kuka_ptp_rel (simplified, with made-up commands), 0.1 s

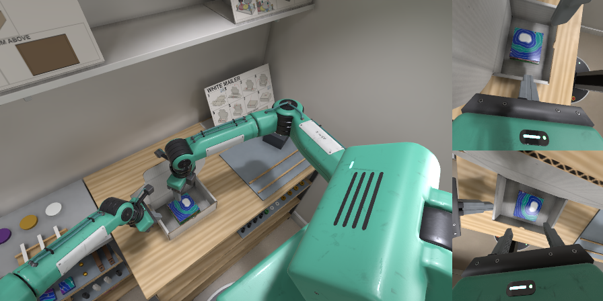R joints 82 17 -93 98 81 -86 50, 536 16 1014, 1 -1 -100, 52 -85 1, 68. L joints 78 48 -104 107 91 -44 -33, 530 132 934, 3 -50 -86, -100 -7 0, 0. Torso joints 748. Base. Camera 112 206 1799, 48 -42 -77, -58 -81 8

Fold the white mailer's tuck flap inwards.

R: PTP_REL {A1 1.37, A2 0.20, A3 1.01, A4 0.78, A5 1.25, A6 -0.91, A7 -6.30}
R: GRIP(27.6)
L: GRIP(0.1)
